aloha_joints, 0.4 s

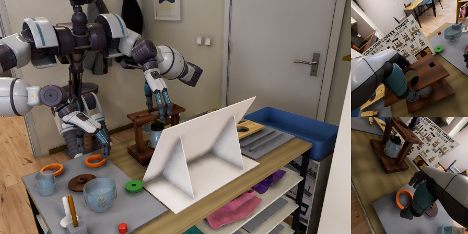R joints 80 69 -69 129 51 -54 35, 596 -211 66, 2 1 -100, 86 51 2, 89, tips 21 3 153, 30 112 154, 6 113 154. L joints 83 34 -55 121 39 -98 59, 678 43 183, 0 -1 -100, -100 10 0, 90, tips 22 -4 154, 34 -115 155, 9 -115 155. Torso joints 448. Base. Camera 1548 -568 588, -72 58 -38, 64 77 -3
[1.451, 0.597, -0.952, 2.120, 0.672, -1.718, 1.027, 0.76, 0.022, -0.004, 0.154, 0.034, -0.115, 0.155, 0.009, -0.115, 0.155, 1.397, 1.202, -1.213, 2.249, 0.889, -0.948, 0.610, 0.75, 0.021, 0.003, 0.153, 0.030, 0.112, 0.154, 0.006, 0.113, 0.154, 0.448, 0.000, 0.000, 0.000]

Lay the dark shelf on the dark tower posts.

[1.441, 0.599, -0.956, 2.119, 0.662, -1.709, 1.027, 0.56, 0.022, -0.015, 0.153, 0.034, -0.110, 0.156, 0.008, -0.109, 0.155, 1.397, 1.202, -1.213, 2.249, 0.889, -0.948, 0.610, 0.75, 0.021, 0.003, 0.153, 0.030, 0.113, 0.154, 0.006, 0.113, 0.154, 0.448, 0.000, 0.000, 0.000]
